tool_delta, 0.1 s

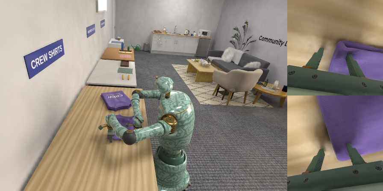R 31 975 1067, 0 99 10, -7 -10 99, 60. L -178 976 1050, -1 100 9, -7 -9 99, 61. Base. Camera 1781, 4 46 88, 100 -9 0

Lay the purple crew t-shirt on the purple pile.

R500500502500500500500 L500499503 B500500500
